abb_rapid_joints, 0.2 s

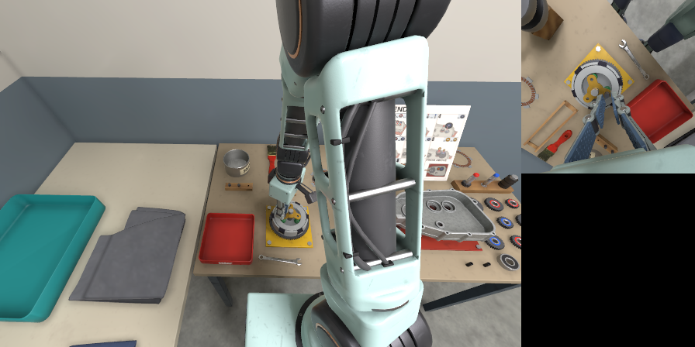R joints -30 24 -20 134 21 24 113, 361 75 123, 0 1 -100, -87 50 0, 16. Torso joints 401. Base. Camera -4 136 753, 63 1 -77, 2 -100 0
MoveAbsJ [-30.3,24.5,-19.6,134.4,21.3,23.6,112.7], vmax, fine, tool0;
g_MoveTo 16.2;
Set_torso [401.5];
Set_base [0.0,0.0,0.0];

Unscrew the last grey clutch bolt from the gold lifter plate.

MoveAbsJ [-30.1,24.5,-19.4,134.4,21.1,23.6,112.3], vmax, fine, tool0;
g_MoveTo 8.2;
Set_base [-0.1,0.1,0.0];
